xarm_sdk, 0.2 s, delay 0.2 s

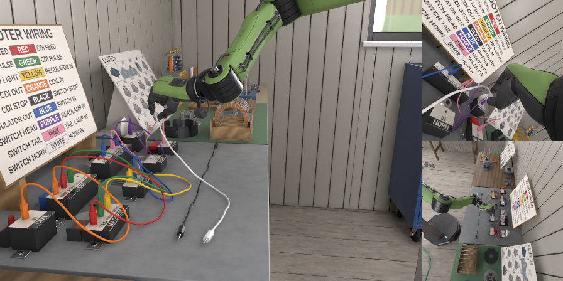R 282 -733 144, -22 -65 -73, 34 -75 56, 0, tips 13 35 124, 16 57 126, 7 45 63, -10 43 56. Base. Camera 1010 -43 358, -78 -56 -28, -58 81 0
arm.set_servo_cartesian([282.1, -733.3, 144.3, 142.4, 22.9, 7.7])
arm.set_gripper_position(4)
arm.move_thumb(13.5, 35.4, 124.2)
arm.move_index(15.8, 56.9, 126.2)
arm.move_middle(6.5, 44.8, 63.4)
arm.move_ring(-10.0, 42.6, 56.0)
base.move(0.0, 0.0, 0.0)

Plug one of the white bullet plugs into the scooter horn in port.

arm.set_servo_cartesian([329.7, -758.8, 130.2, 148.7, 11.5, 20.4])
arm.set_gripper_position(0)
arm.move_thumb(15.5, 50.4, 119.2)
arm.move_index(18.2, 41.3, 120.3)
arm.move_middle(6.5, 44.7, 63.4)
arm.move_ring(-10.0, 43.6, 56.0)
